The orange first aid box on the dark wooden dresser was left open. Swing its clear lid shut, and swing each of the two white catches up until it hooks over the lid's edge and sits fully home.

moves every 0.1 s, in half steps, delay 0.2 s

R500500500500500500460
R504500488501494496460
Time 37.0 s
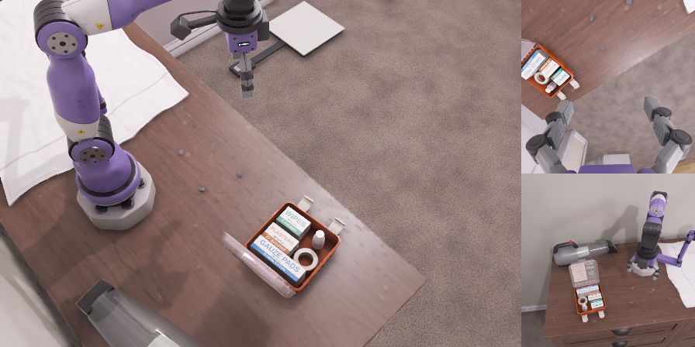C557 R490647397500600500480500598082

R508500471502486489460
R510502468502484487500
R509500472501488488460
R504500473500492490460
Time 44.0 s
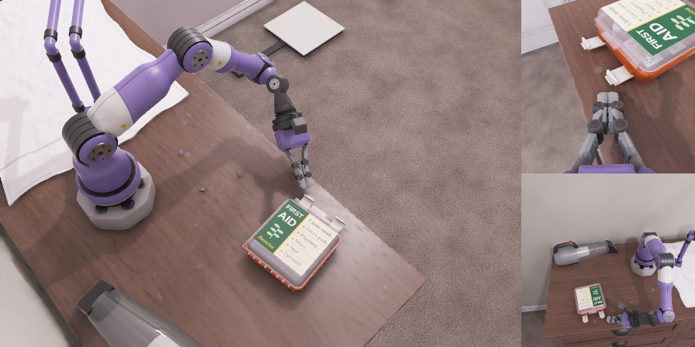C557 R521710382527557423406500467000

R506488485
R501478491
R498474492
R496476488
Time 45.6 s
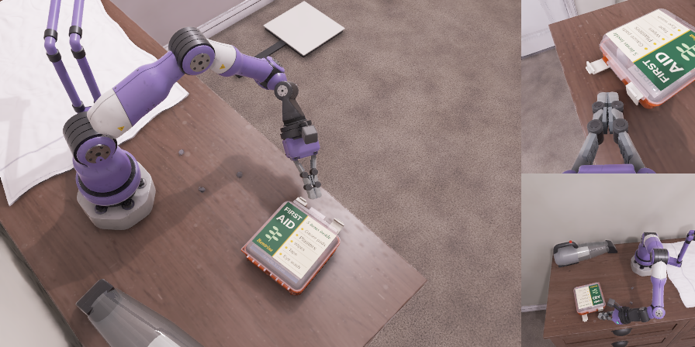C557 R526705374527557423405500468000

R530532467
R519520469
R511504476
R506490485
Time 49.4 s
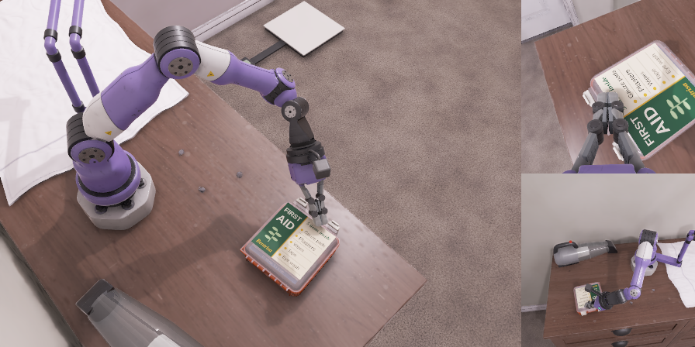C557 R526697356523571433406500467000

R506496499499490504531
R508492498497480508500
R510492500496472512500
R514494500497468515500
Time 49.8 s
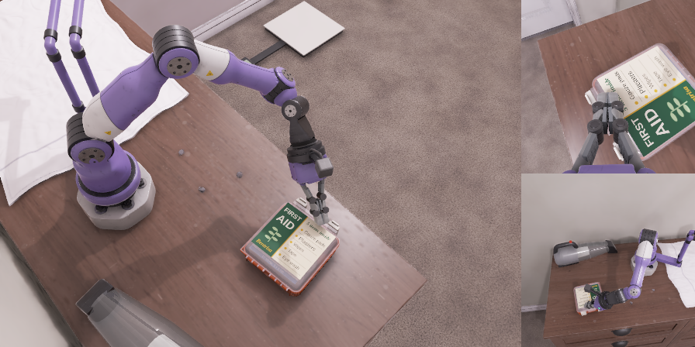C557 R526696356525571434407498462000

R514498500497466515500
R514500500498466513500
R512500501498468513500
R512502501496472512500
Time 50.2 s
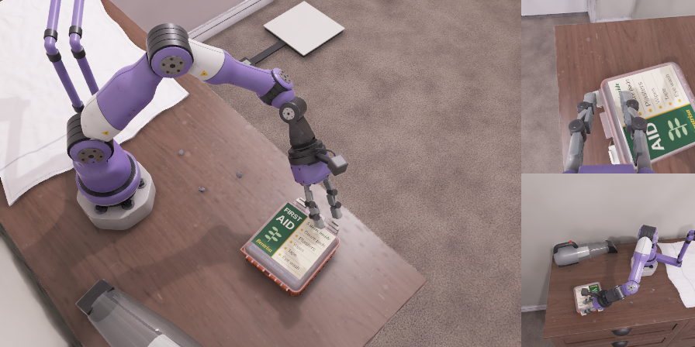C557 R529695356533573440420487441031

R510506500498478511500
R507510500500484507500
R501514498499490504500
R498516496
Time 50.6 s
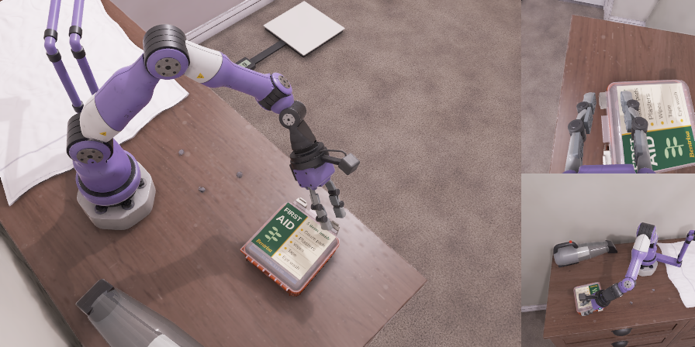C557 R532696356538575445434480427031

R499516494501500498500
R501516496504502498500
R501516498504500501500
R501520498504500501500
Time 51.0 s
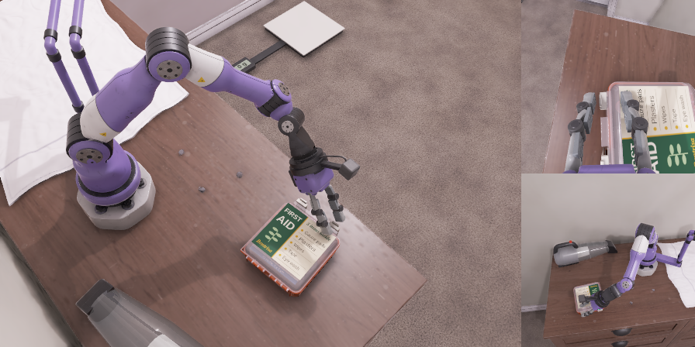C557 R532699355539575446436480426031

R501520498504500501500
hold
hold
R500520500504498501481
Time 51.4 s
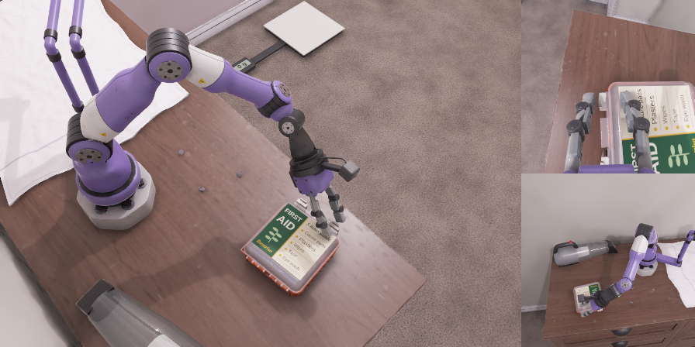C557 R532699354539575446435480426033

R498522499
R498522496
R497520498
R498522499
